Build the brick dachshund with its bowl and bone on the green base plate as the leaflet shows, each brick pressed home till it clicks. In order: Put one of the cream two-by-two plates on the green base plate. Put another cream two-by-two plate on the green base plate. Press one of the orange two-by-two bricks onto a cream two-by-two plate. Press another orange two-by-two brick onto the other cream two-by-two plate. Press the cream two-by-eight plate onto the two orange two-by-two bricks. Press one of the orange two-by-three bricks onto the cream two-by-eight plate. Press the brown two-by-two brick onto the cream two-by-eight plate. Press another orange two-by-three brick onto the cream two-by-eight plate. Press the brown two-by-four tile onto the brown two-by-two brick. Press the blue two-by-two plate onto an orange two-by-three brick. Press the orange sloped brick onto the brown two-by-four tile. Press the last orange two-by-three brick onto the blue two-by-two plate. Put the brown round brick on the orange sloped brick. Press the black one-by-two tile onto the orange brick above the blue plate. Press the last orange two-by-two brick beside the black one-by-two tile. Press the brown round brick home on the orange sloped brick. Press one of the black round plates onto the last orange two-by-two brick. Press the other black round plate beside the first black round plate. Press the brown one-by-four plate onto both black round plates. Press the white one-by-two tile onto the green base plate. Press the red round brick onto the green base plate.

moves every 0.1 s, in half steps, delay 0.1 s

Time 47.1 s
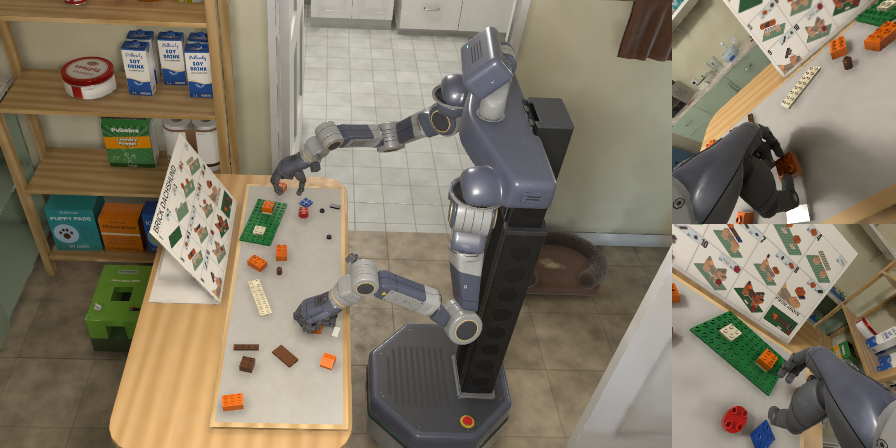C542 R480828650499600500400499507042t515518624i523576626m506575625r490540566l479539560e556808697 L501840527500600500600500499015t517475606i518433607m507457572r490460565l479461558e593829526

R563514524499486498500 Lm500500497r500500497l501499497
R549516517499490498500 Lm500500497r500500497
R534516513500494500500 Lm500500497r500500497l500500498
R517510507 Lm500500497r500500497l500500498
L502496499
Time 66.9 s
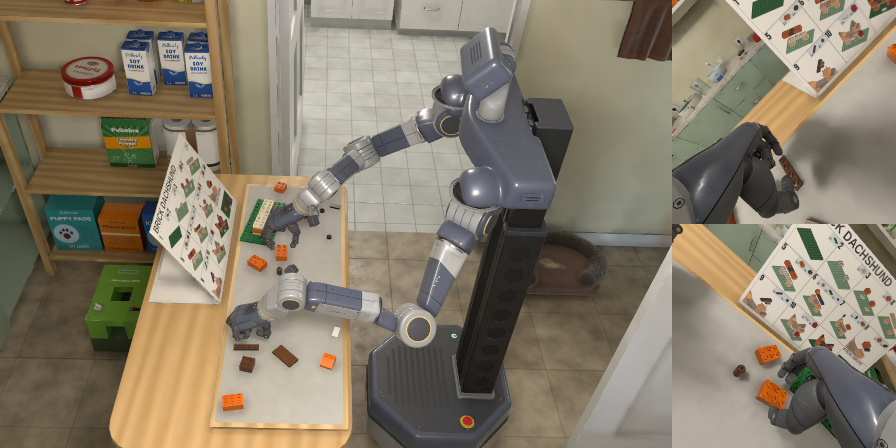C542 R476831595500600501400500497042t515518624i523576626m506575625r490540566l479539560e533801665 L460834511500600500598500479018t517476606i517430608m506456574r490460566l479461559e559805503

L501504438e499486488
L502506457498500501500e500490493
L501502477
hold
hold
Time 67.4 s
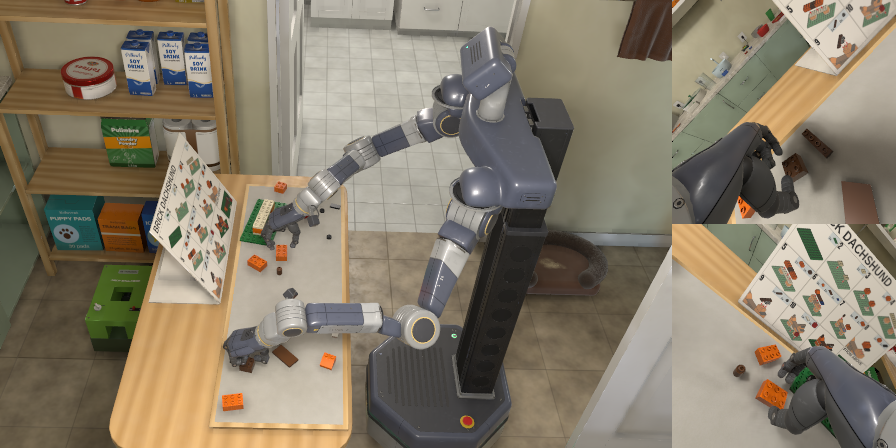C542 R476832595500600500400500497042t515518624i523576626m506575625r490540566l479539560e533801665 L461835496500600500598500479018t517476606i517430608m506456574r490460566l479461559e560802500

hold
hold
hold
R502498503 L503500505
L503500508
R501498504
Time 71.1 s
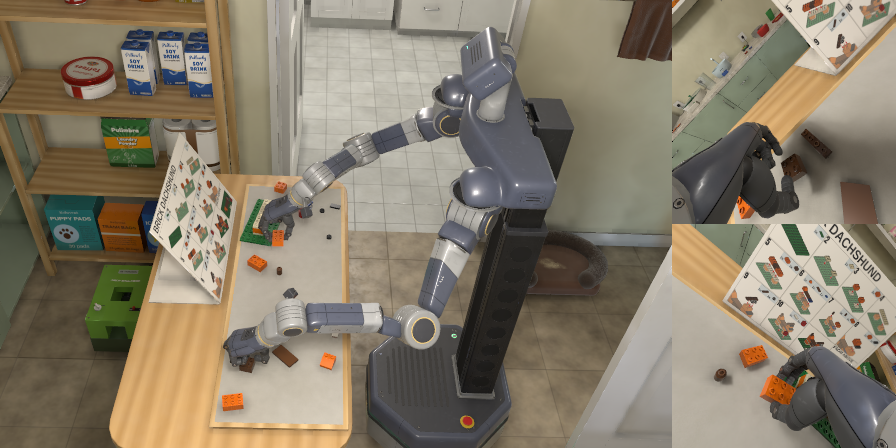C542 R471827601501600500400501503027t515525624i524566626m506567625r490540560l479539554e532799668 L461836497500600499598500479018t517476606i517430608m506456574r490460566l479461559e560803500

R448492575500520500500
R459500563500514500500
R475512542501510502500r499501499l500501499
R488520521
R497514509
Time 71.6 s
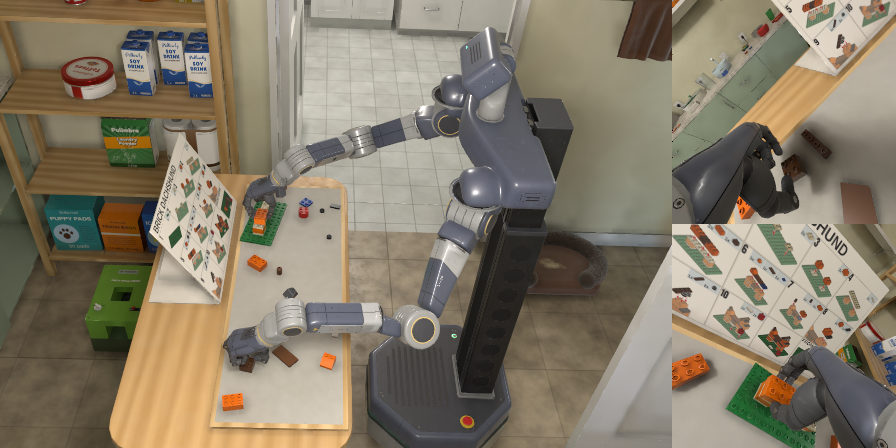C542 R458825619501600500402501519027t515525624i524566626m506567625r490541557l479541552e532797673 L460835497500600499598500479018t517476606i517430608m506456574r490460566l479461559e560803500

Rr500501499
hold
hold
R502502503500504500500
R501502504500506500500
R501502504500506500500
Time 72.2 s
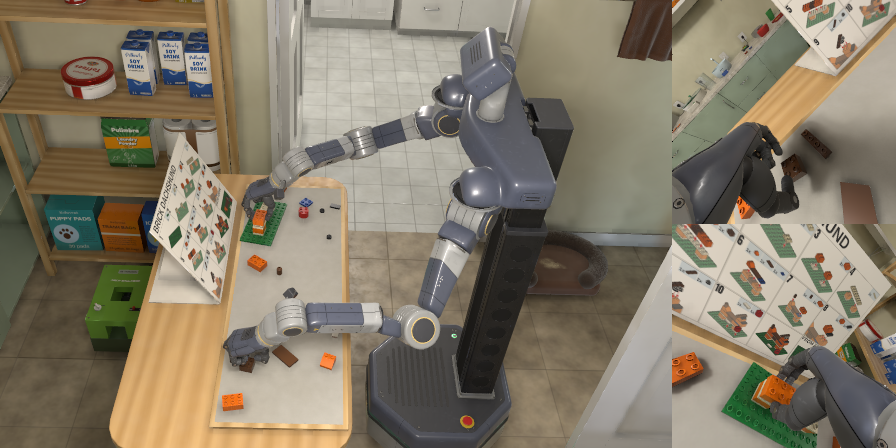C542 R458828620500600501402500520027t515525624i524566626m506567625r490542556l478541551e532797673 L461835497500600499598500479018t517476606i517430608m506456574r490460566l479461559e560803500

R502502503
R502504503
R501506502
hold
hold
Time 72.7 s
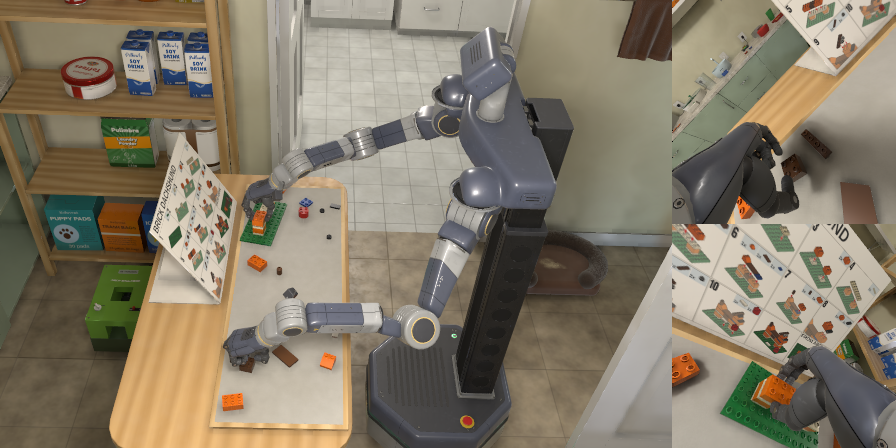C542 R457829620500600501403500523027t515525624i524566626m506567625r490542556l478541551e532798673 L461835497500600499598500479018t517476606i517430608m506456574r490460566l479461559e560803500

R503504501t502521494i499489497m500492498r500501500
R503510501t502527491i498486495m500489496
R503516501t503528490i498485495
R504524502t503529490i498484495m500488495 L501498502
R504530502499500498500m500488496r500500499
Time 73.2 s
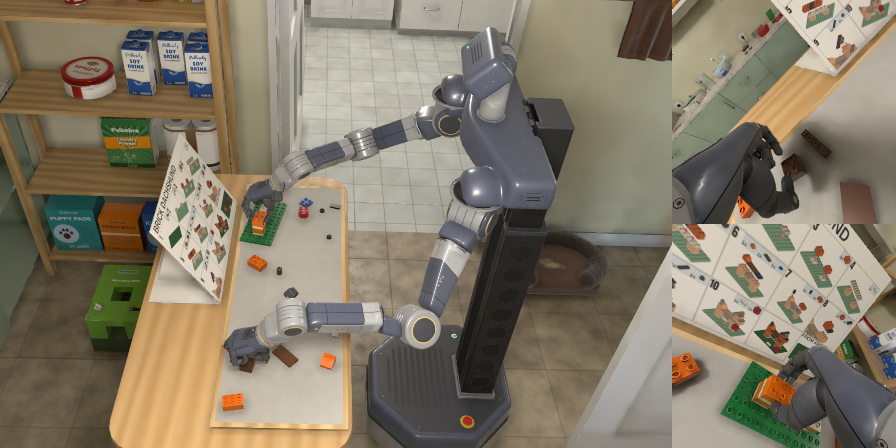C542 R457829620499600500403499523026t514525624i523566625m506566624r490543556l478541551e533798673 L461835497500600499598500479018t517476606i517430608m506456574r490460566l479461559e560803500

R501532502
R503528501
hold
hold
R504514502t502515496i499492498m500494498 L498506501
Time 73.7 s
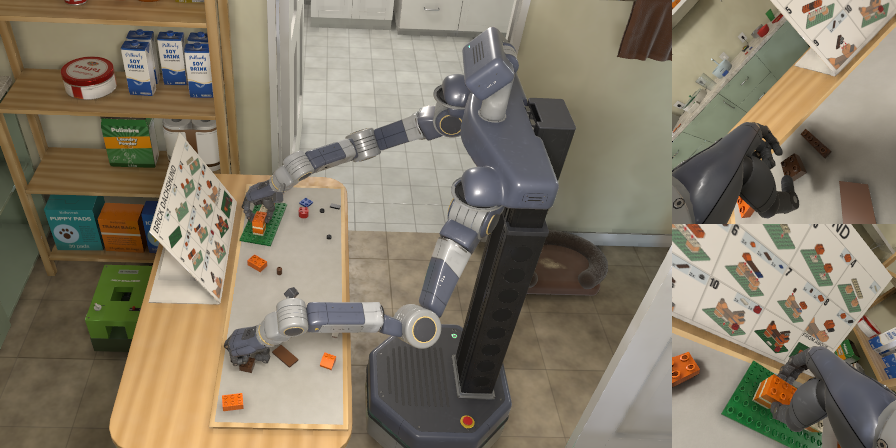C542 R457830620499600500403499523026t514525624i523565625m506566624r490543556l478541551e533799673 L461835497500600499598500479018t517476606i517430608m506456574r490460566l479461559e560803500

R504502502t500501500i500500501m500500501 L496514501
R503500501t500499500i500501500m500501500 L497518502502500499500
R503496501t500498500i500503500m500503500 L501514502
R506480501t500497500i500504500m500504500e492486503 L504508502
R504464502t500495500i500508500m500506500r500499502l500499501 L504502502
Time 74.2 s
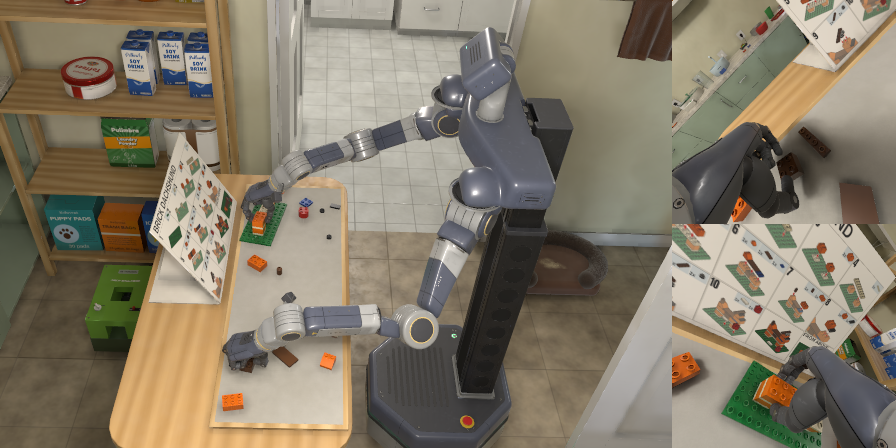C542 R457830620501600500403501523032t514522624i524568626m507569625r490543556l478541551e533799673 L460839497501600500598500479018t517476606i517430608m506456574r490460566l479461559e560804501

R502456503t501496500m500505500r500497503l501497503 L503500501
R502458503t501498500r500498506l500498505
R503474501r500499504
Rm500501501r500500503l500500502 L502498503
Rr500500502l501500502
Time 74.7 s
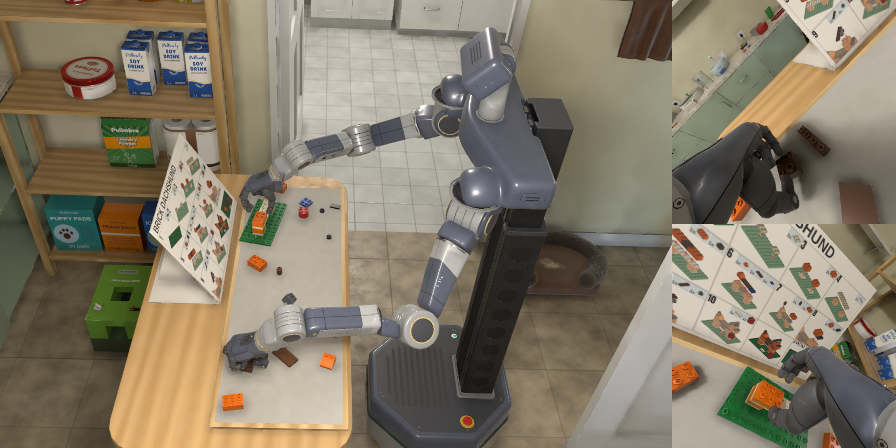C542 R457821620500600500403500523042t515518624i524575626m507575625r490540562l478539556e530794673 L460840497500600500598500479018t517476606i517430608m506456574r490460566l479461559e560804501

Rr500500502
Rr500500502l501500502 Lt501496500i501504500
Rr500500502l500500502 Lt501495500i501505500
Rr500500502 Li501505500
Li500505500
Lt500499500i500505500
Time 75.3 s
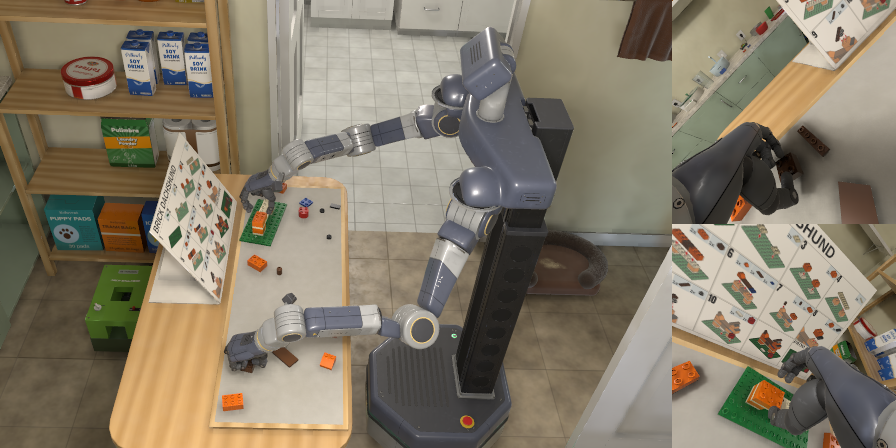C542 R457821620500600500403500523042t515518624i524575626m507575626r490540565l479539559e530794673 L460840497500600500598500479011t517472606i518435608m506456574r490460566l479461559e560804501

Lt500498500i500505500
Lt500497500i501505500
Lt500498500i500501500
Lt500498498i500502498r500500499
Lt501496497i501504497m500500497r500500497l501499498
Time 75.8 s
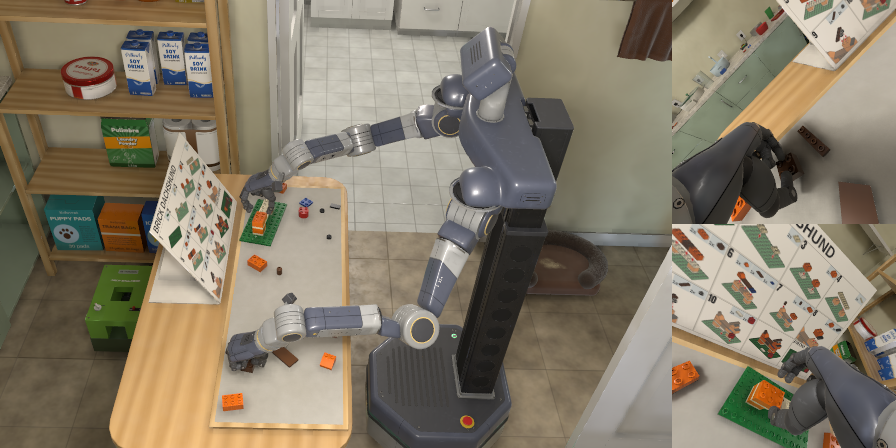C542 R457821620500600500403500523042t515518624i524575626m507575626r490540566l478539559e530794673 L460840497500600500598500479008t517471607i518439608m506456574r490460566l479461559e560804501

R502498506500498500500
R504496527500488500500 Lt500497498m500500497r500500497l501499497
R505496550500474500500 Lm500500497r500500497
R505494570500456500500 Lm500500497r500500497l500500498
R506494579498440501500e542508578 Lm500500497r500500497l500500498
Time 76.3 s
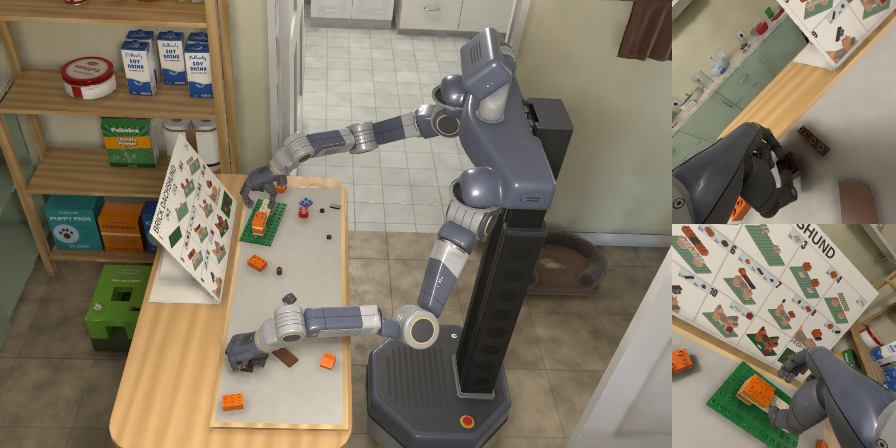C542 R458821627501600501400501509042t515518624i524575626m507575626r490540566l479539559e533796678 L460840497500600500598500479007t518470606i518438608m506456569r490460562l479460556e560804501

R506494579498434501500
R507492573500434500500 Lm500500497r500499497l500499498
R505492570500434500500
R505494570500434500500 Lm500500497l500499498
R507494573500436500500 Lm500499498r499499498
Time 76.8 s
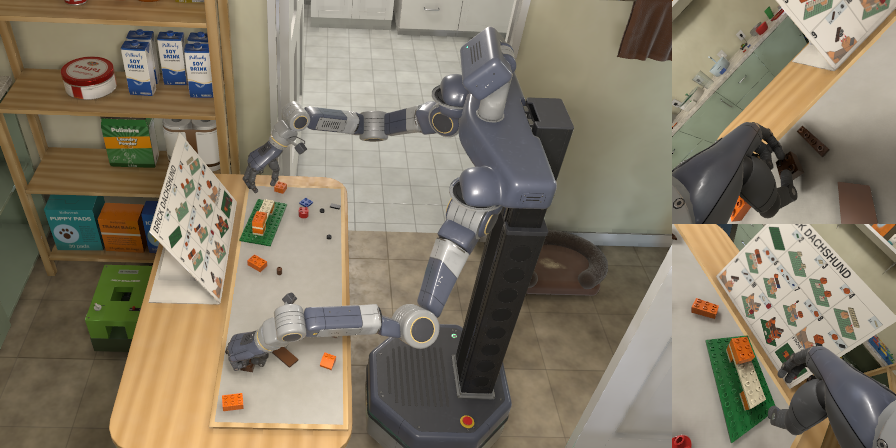C542 R459819647500600500413500451042t515518624i524575626m507575626r490540566l479539559e543797695 L460840497500600500598500479007t518469606i518438608m506456565r491459558l479459553e560804501

R508494575498440501500 L501494502
R506498564498452501500 L501474502
R504502548500468500500 L501452509m500499499r500498499l500499499
R504502527500484500500 L502446538
L503450571
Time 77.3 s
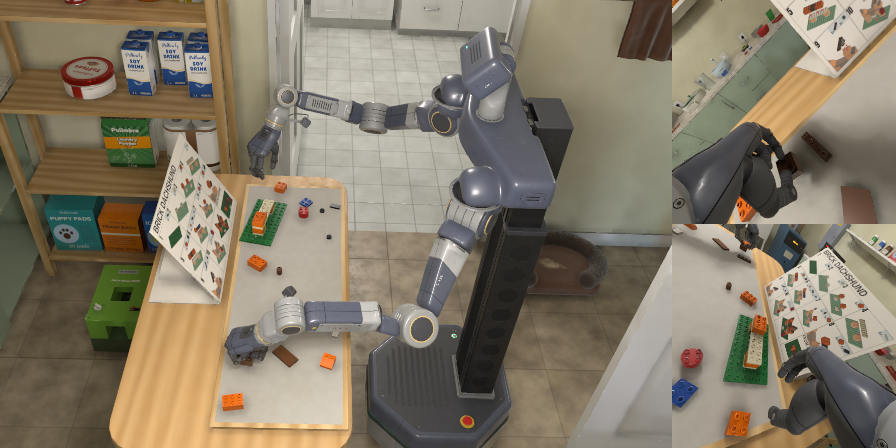C542 R459819663500600499441500419042t515518624i524575626m507575626r490540566l478539559e544792700 L460833499500600500598500480008t518469606i518438608m506455563r490458556l478458551e559802500

L503458595e488500511
L503464605e485500513
L501468607e477500516
L503470605e472498519
L503472605e468496524
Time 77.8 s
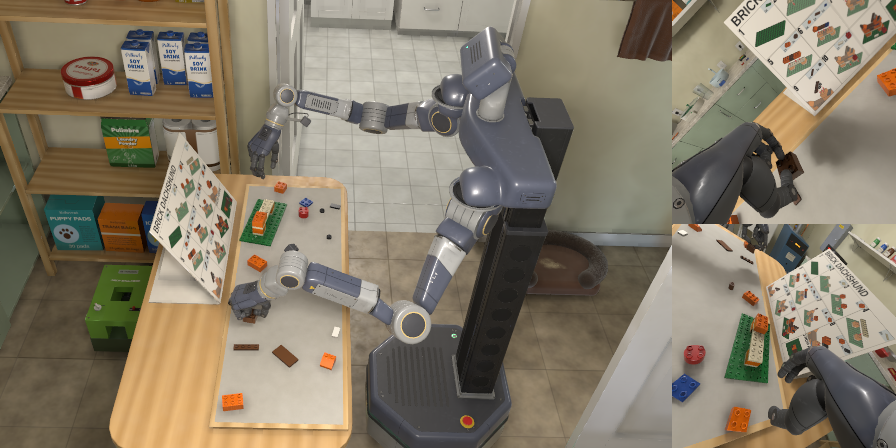C542 R460819664500600499442500419042t515518624i524575626m507575626r490540566l479539559e544792700 L460823525500600500598500480008t518469606i518438608m506455562r490457556l478458551e556803503

L501476607e465494527
L502486608e464496532
R503498501 L503496610e465498537
L503500610e464496540
L500498609e461494542
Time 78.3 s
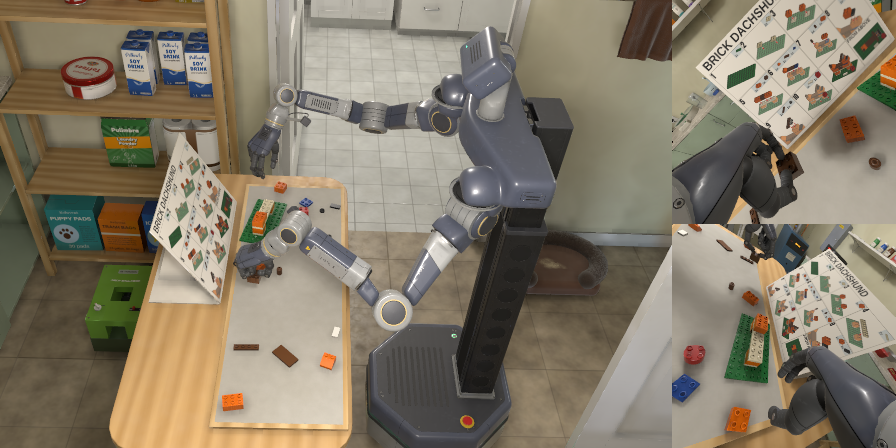C542 R460819664500600499442500419042t515518624i524575626m507575626r490540566l479539559e544792700 L460819554500600500598500479008t518469606i518438608m506455562r490457556l478458551e547802511

L500498609501500502500e460490547
L502498608e461488552
L502498608e460486557
L502500608e460484562
L502500608e462482565
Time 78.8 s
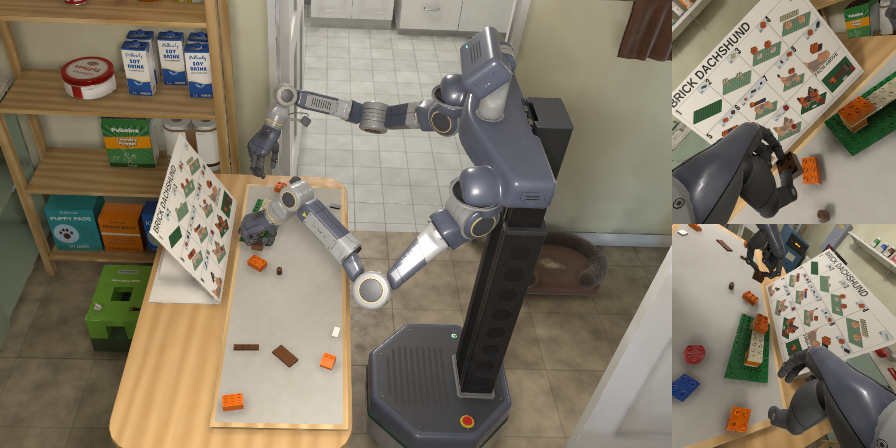C542 R460819664500600499442500419042t515518624i524575626m507575626r490540566l478539559e544792700 L460819584500600500598500480008t518469606i518438608m506455562r490457556l478458551e536799524

L502502608e466480570
L502504608e469478575
L502504608e473476577
L503504605
L502506598
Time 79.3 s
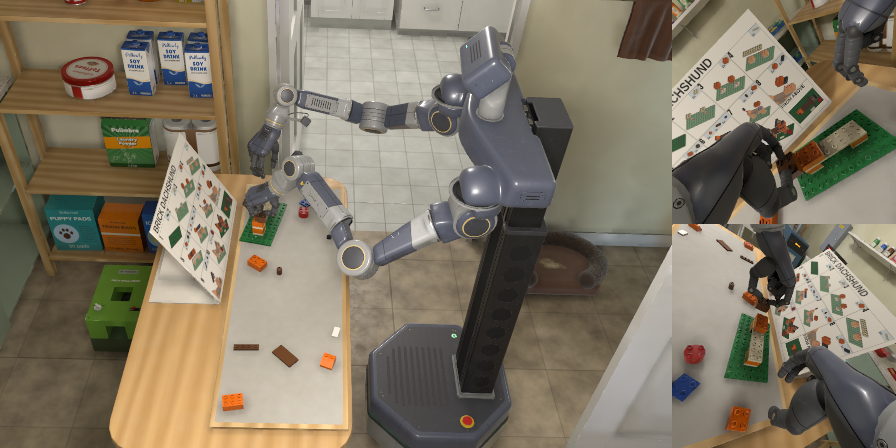C542 R460819664500600499442500419042t515518624i524575626m507575626r490540566l479539559e544792700 L460821615500600500598500480008t518469606i518438608m506455562r490457556l478458551e527793543

L502512579
L504520558
L503526529
L501530509
L502520499
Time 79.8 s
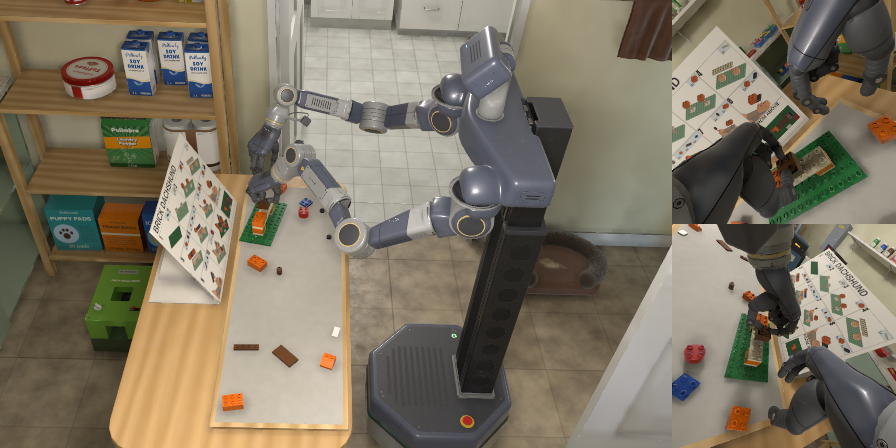C542 R460819664500600499442499419042t515518624i524575626m507575626r490540566l478539559e544792700 L460826631500600500598500480008t518469606i518438608m506455562r490457556l478458551e526790559

L502504496500498500500
L503498498
hold
hold
hold
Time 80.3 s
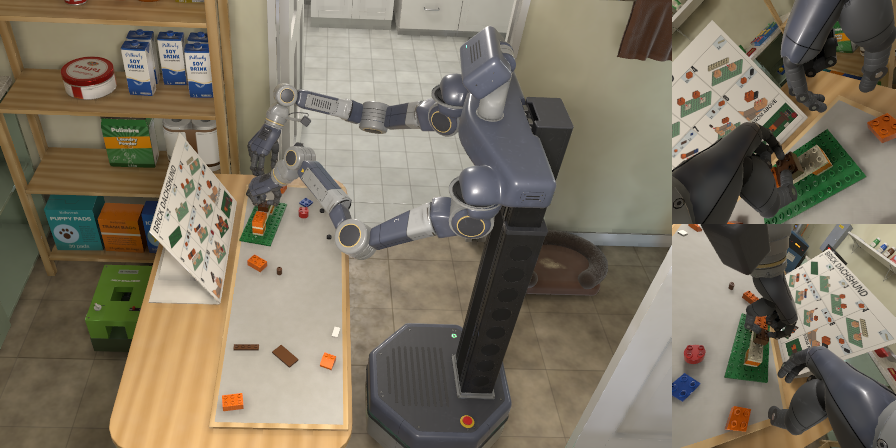C542 R460819664500600499442499419042t515518624i524575626m507575626r490540566l479539559e544792700 L460828631500600500598500480008t518469606i518438608m506455562r490457556l478458551e526791559

R502498496 L501498494
L502498492
R502498496
hold
hold
hold
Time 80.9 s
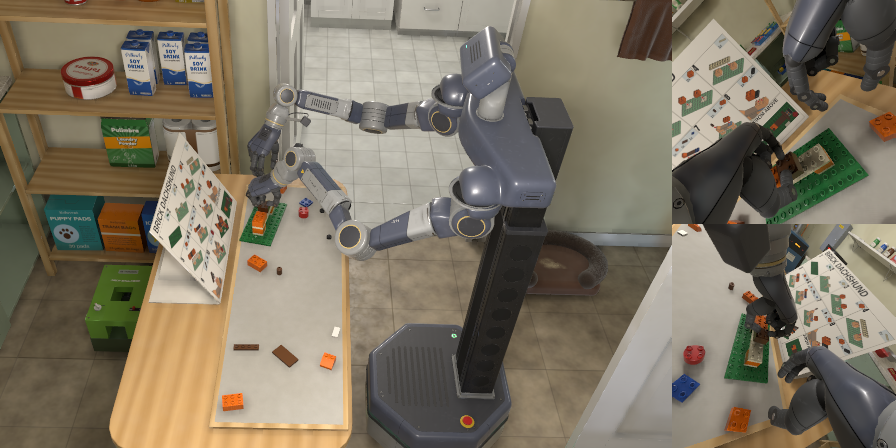C542 R460819664500600499442499419042t515518624i524575626m507575626r490540566l479539559e544792700 L459828631500600500598500480008t518469606i518438608m506455562r490457556l478458551e526792559

L502502492500504500500
L500504486500506500500
L499504488
L501504494501504502500
L503504498
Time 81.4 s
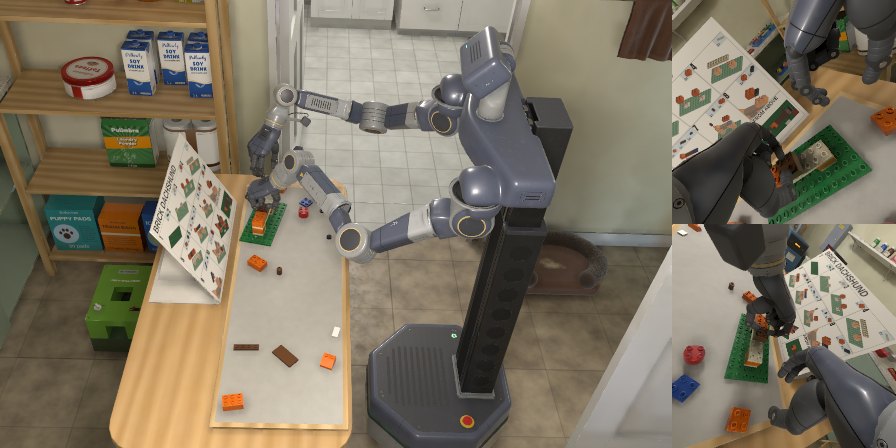C542 R460819664500600499442500419042t515518624i524575626m507575626r490540566l479539559e544792700 L459829629500600500597500478008t518469606i518438608m506455562r490457556l478458551e527793557

R503498498 L503504498500500500500
hold
hold
hold
L502502499
L502506499
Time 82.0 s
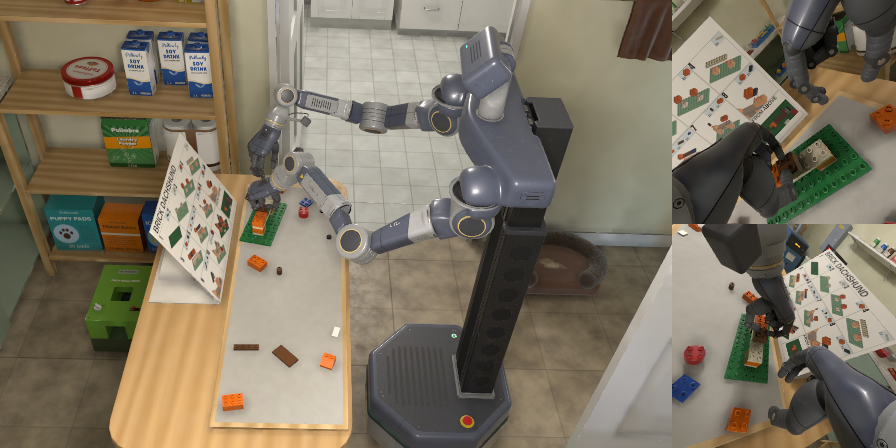C542 R460819664500600499442499419042t515518624i524575626m507575626r490540566l479539559e544792700 L459829629500600500597500477008t518469606i518438608m506455562r490457556l478458551e527793557

L503512498
L502518496e501502497
L502522496e501502497
L502522496
L501522497
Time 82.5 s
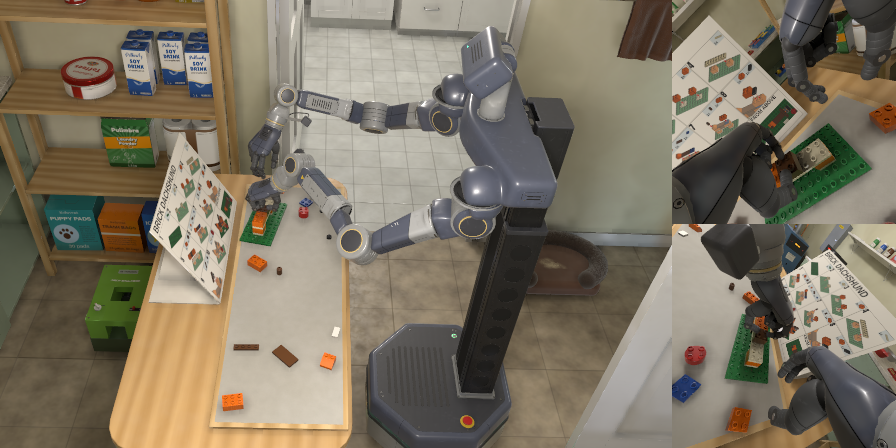C542 R460819664500600499442499419042t515518624i524575626m507575626r490540566l479539559e544792700 L459830629499600501597501477008t518469605i518437607m506455562r490457556l478458551e527793556

hold
hold
L502510499i500505499
L502500499t500499500i500502500
L502496499t500501500i500499500
L502492496t500503501i500498500
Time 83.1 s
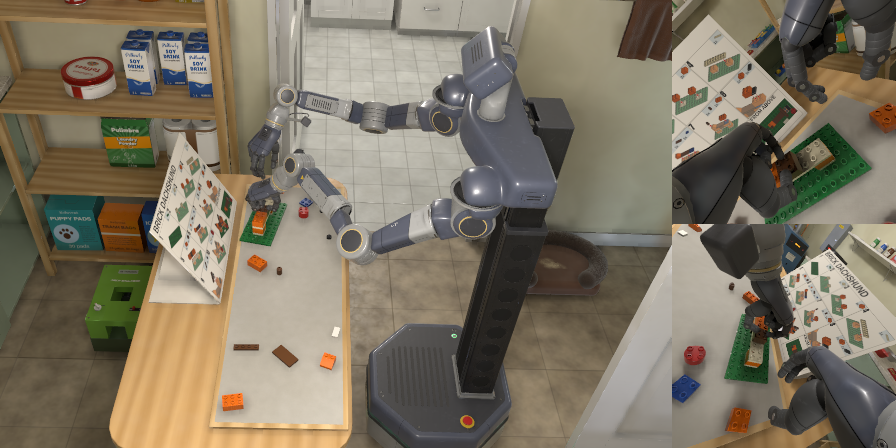C542 R460819664500600499442500419042t515518624i524575626m507575626r490540566l479539559e544792700 L459831629500600500597500477008t518469606i518437607m506455562r490457556l478458551e527793556

L505476489500498500500t500504500i500496500
R505498494 L507462475500496500500t499508500i499491500m500501503r500502502l500501502
R504500478 L513474442500490500500t499508501m500501506r500501504l500501503
R502500457e489496491 L519496409500484500500t499505500r500503505l501502506
R501502431 L523508389500480500500i499498501m500500506r500501506l500501503e524534422
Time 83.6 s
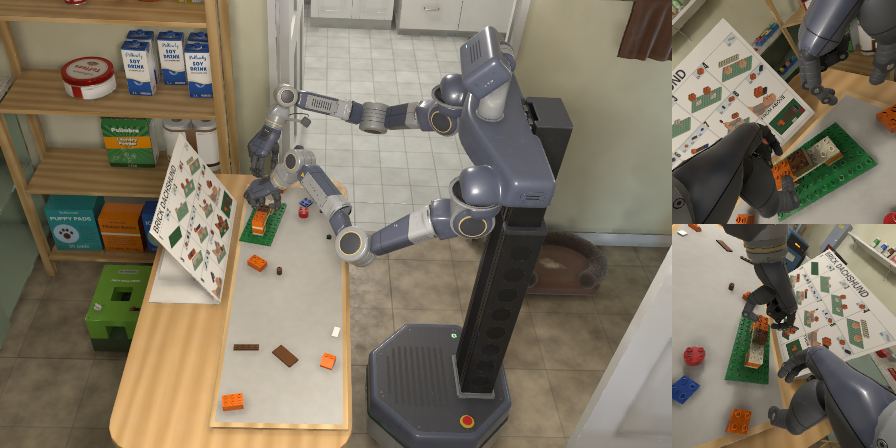C542 R460819662500600499442499419042t515518624i524575626m507575626r490540566l479539559e544792700 L460825623500600500598500481020t517478606i517429607m506456566r490458558l478459553e527793552

R502502411 L523510386500478500500m500500505l501502503
R502504401502500499500 L523510386500474500500m500501505r500499503l501501503
R501502400 L523510389500472500500r500500502
R502502398 L523510389499470498500r500500502e540528445
R502504398 L523510389499470498500l500500501e541524447
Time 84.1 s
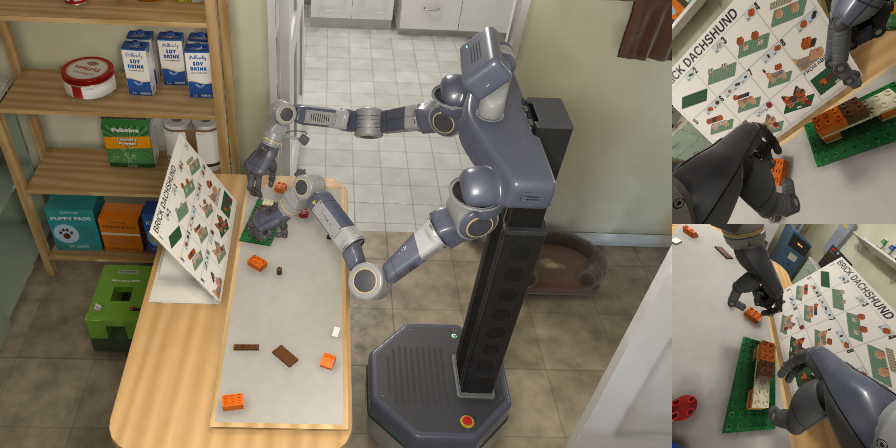C542 R459820639501600500442501419042t515518624i524575626m507575626r490540566l478539559e538793692 L466828593499600501600501503023t517479606i516427608m506457574r490459565l479461558e536804533

R501504400 L523508389499468498500e544524455
R501504400 L523508389500468500500e546524461
R502506398 L523510389500468500500e548522464
R502512401 L523510389499468498500e548520467
R501520404 L523510389499468498500e547518472
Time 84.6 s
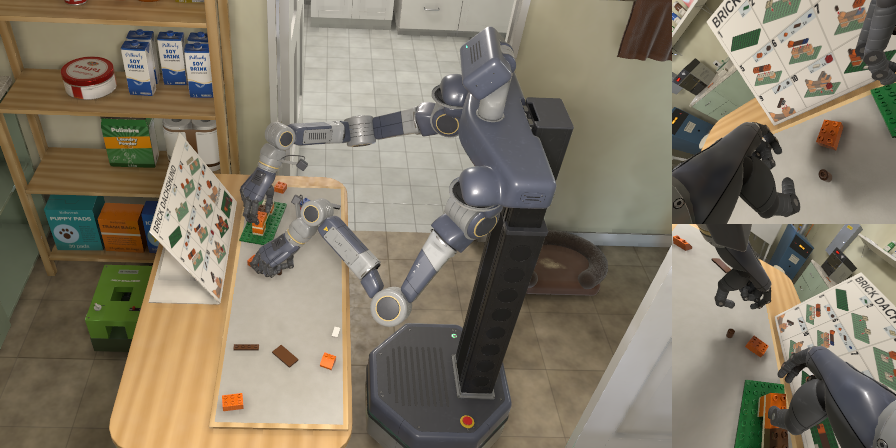C542 R459822611501600500442501419042t515518624i524575626m507575626r490540566l478539559e531791679 L472831563499600501595500532023t517479606i516427608m506457574r490459566l479461559e549811520

R502528411 L524510391499470498500e546516475
R501530421 L524508391497470499500e544514476
R502526433 L522508392498472501500e542512480
R502522450499500503500 L521508390500474500500e541510481
R503518466 L522508395500476500500e537506484
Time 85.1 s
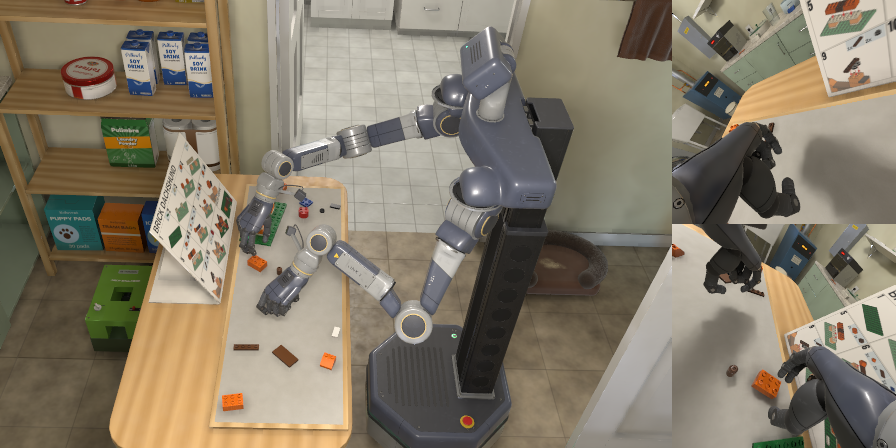C542 R459829588501600501442501419042t515518624i524575626m507575626r490540566l479539559e527790664 L478833532500600500582500558023t517479606i516427608m506457574r490459566l479461559e563816513

R503512483 L520508403500480500500e533504484
L518508417499484498500e525502487
L514508436497490499500e520502491
L512508455498494501500
L507506475
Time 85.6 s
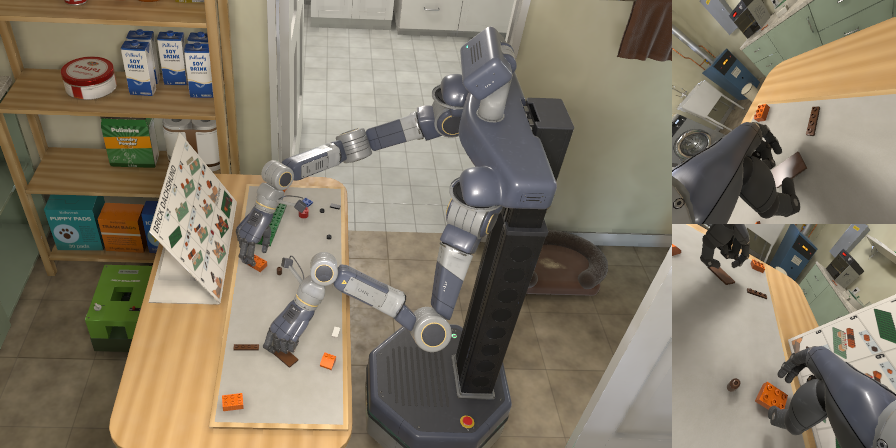C542 R459832583500600500442500419042t515518624i524575626m507575626r490540566l479539559e526791661 L482836507500600501571500571023t517479606i516427608m506457574r490459566l479461559e572817510

L503500493500498500500
hold
hold
hold
hold
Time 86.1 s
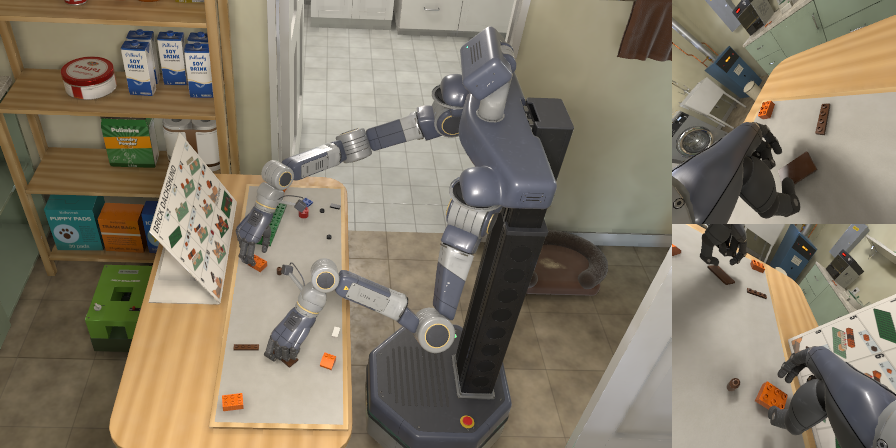C542 R459832583500600500442500419042t515518624i524575626m507575626r490540566l479539559e526791661 L483837504500600501570500572023t517479606i516427608m506457574r490459566l479461559e573817510

L502498503
R503496505 L502498506
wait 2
L502498503
hold
R501504502
R499514506
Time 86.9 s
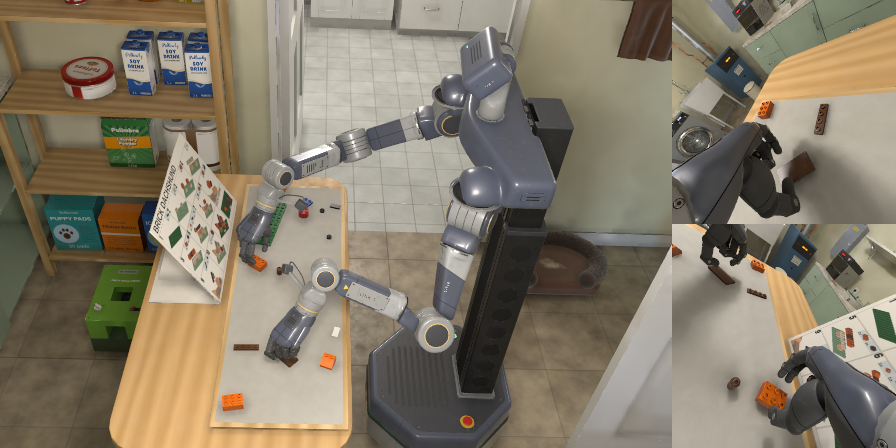C542 R459831584500600500442500419042t515518624i524575626m507575626r490540566l479539559e526791661 L483837505500600501570500572023t517479606i516427608m506457574r490459566l479461559e573818510

R497524507
R497528507
R499526503
R501520502
R503510501
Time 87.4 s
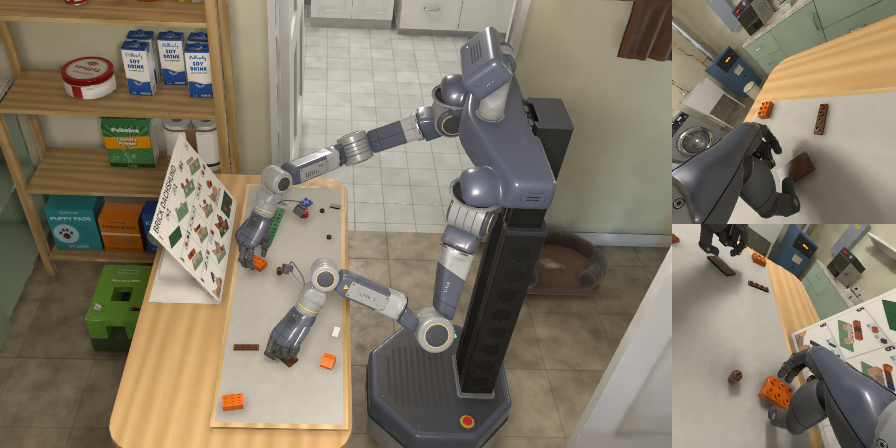C542 R458838585500600500442500419042t515518624i524575626m507575626r490540566l479539559e527793660 L483837505500600501570500572023t517479606i516427608m506457574r490459566l479461559e573818510

R502504503
hold
hold
hold
Rt500505501i500494500m500494500
hold
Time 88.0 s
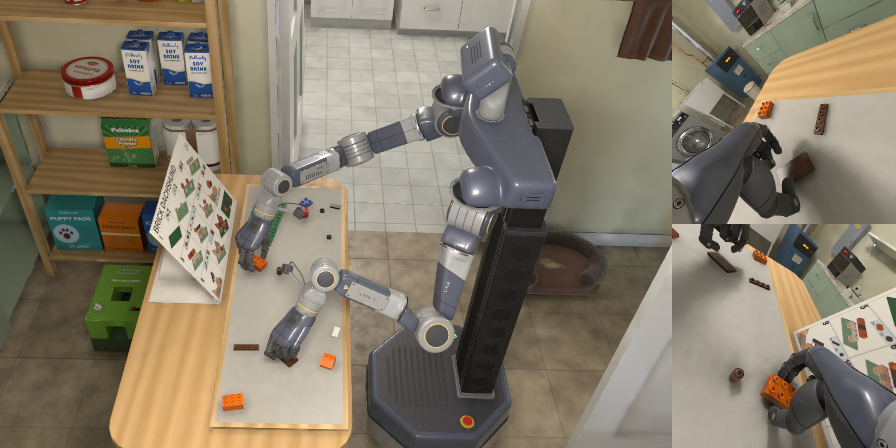C542 R458839585500600500442500419042t515518624i524575626m507575626r490540566l479539559e528794660 L483837505500600501570500572023t517479606i516427608m506457574r490459566l479461559e573818510

Rt500505500i500494500m500494500
Rt500506500i500494500m500494500
Rt500506500i500494500m500494500
Rt500502499i500498499m500498499
Rt501509498i499496499m499496498r500500499
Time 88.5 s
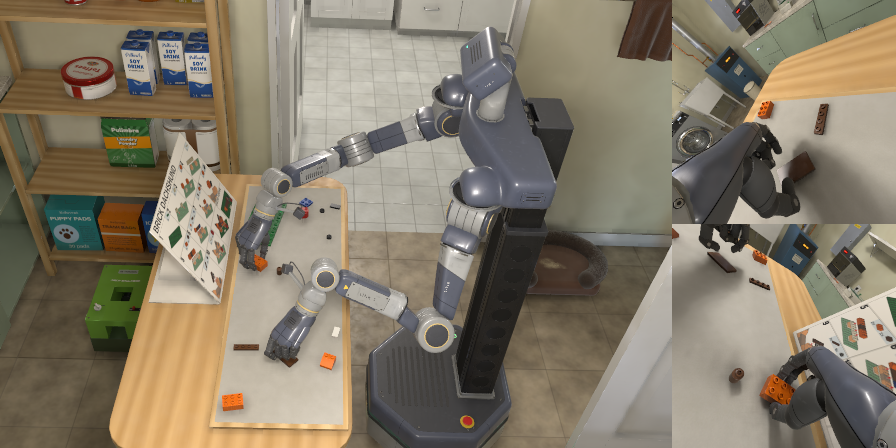C542 R458839585500600500442500419029t515524625i524567626m507567626r490540566l479539559e528794660 L483837505500600501570500572023t517479606i516427608m506457574r490459566l479461559e573818510

Rt501516496i499494498m499494497r500500497l501501498
R504492502t502519495i499492498m499492497
R504470502500502500500m500492497r500500497l501501497
R502448510500506500500t502519495i499490497m500491497r500500497e490478514
R503432537500520500500t501518495r500500497l500500498
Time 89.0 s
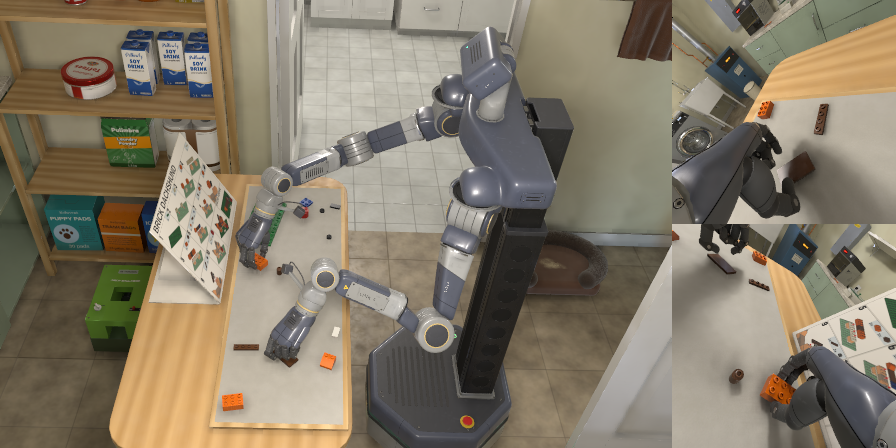C542 R458837585500600500441500419027t515525624i523567626m506567625r490540563l479540557e528793661 L483837505500600501570500572023t517479606i516427608m506457574r490459566l479461559e573818510

R506430564500538500500r500500497l500500498
R507434580500550500500
R507446588500558500500i499491498r500501497l500501498
R507468595500562500500
R507490598500562500500e520510547
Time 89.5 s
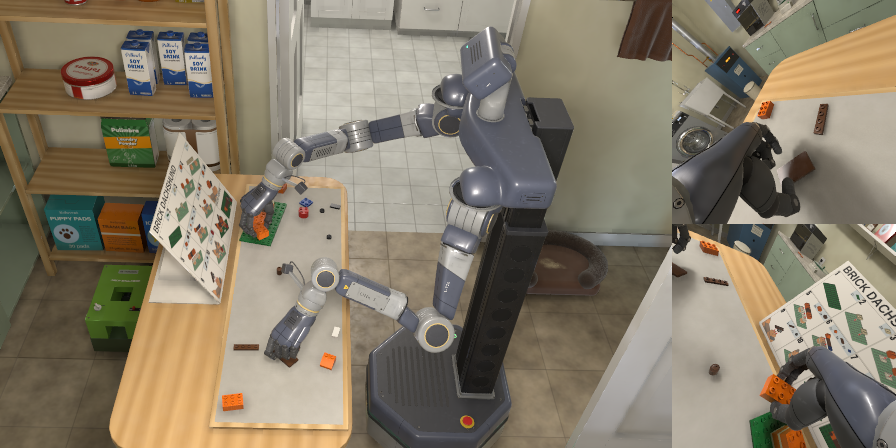C542 R459820601500600500416500445027t515525624i524566625m506566625r491540559l479540553e529791674 L483837505500600501570500572023t517479606i516427608m506457574r490459566l479461559e573818510

R506500600500562500500r499501499l500501498e521510541
R508502602502562499500e521512534
R509506601501558497500e523516530
R507514595499550498500r500501499e524518527
R505522577500538500500
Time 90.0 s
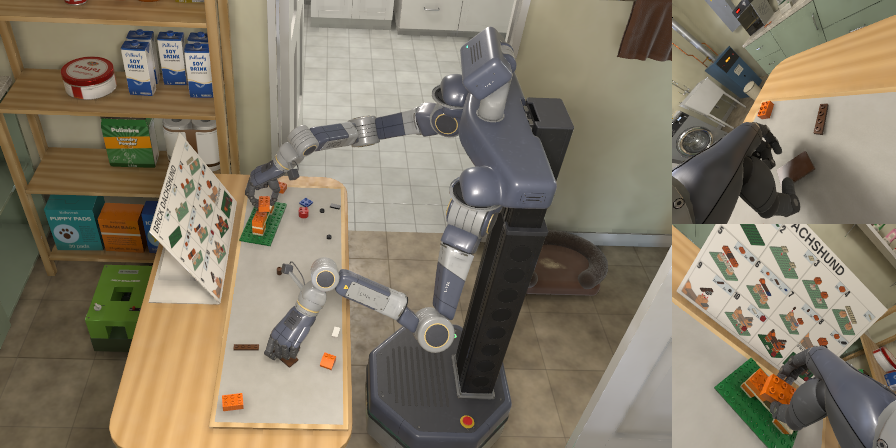C542 R461819628500600500400500500027t515525624i524567626m506567625r490542557l478542551e535795685 L483837505500600501570500572023t517479606i516427608m506457574r490459566l479461559e573818510

R506530554502526499500
R505532525
R503528508
R501516502
hold
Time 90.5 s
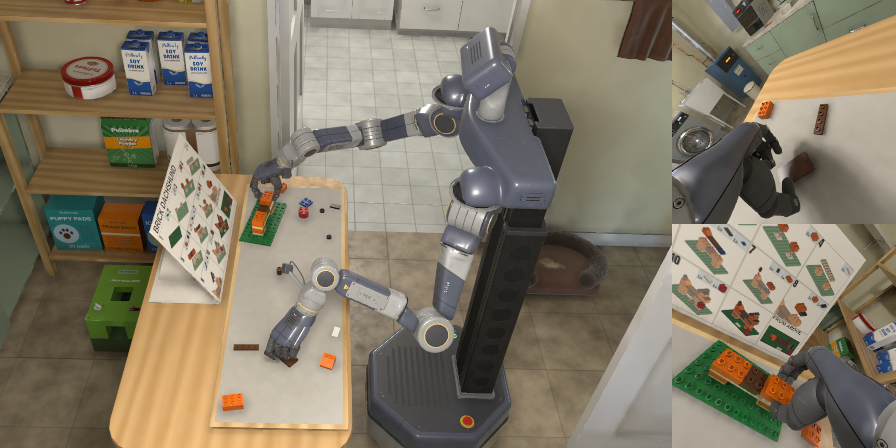C542 R461827640500600500402501520027t515525624i524567626m506567625r490542556l478542551e541800688 L483837505500600501570500572023t517479606i516427608m506457574r490459566l479461559e573818510

hold
R501502497
R501506497
R502506499
R502506499
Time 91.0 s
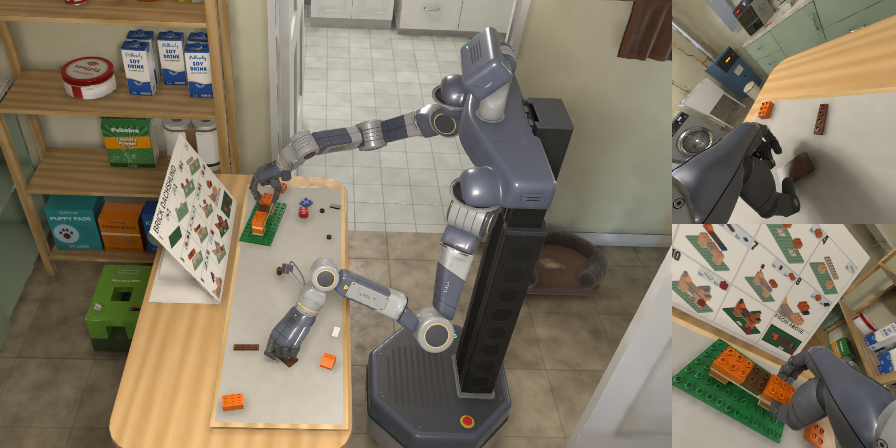C542 R461828640501600500402501520027t515525624i524567626m506567625r490542556l478542551e541800688 L483837505500600501570500572023t517479606i516427608m506457574r490459566l479461559e573818510

hold
hold
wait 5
R502504499t503526492i498486496m499487495r500501500
R502508499t504529490i498485495m499486494
R503516501
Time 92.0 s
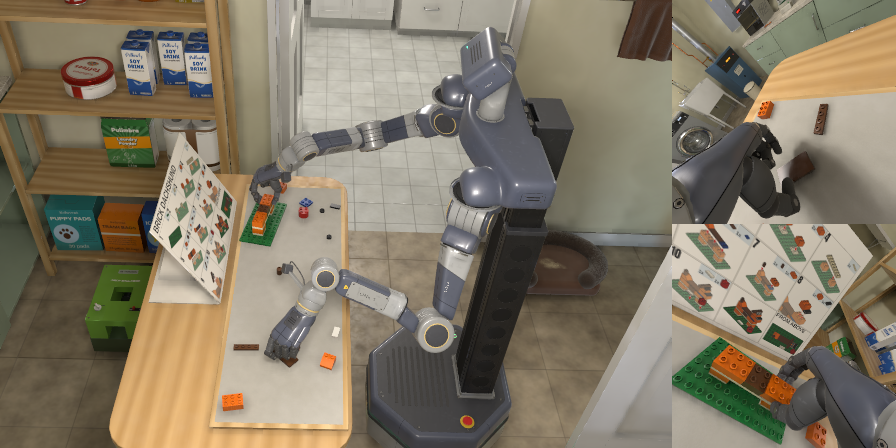C542 R461829640500600500402500520026t515525624i524566626m506566625r490543556l478542551e541801688 L483837505500600501570500572023t517479606i516427608m506457574r490459566l479461559e573818510

R503524501
R503528501m500487495
R503532501
hold
R503528501501502497500
